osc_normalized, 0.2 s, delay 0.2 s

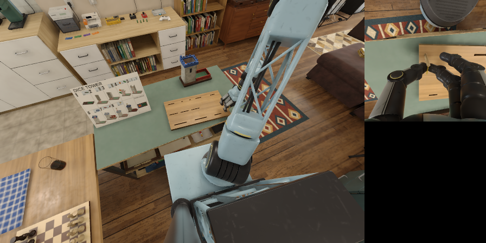R 457 -301 77, 0 12 -99, -2 99 12, 0, tips 0 -5 173, 30 43 178, 0 14 174, -30 43 178. Camera -4 186 844, 48 -12 -87, -25 -97 0

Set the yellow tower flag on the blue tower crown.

[0.123, 0.067, 0.178, 0.000, 0.007, -0.109, 1.00, 0.000, 0.000, 0.000, 0.000, 0.000, 0.000, 0.000, 0.000, 0.000, 0.000, 0.000, 0.000]
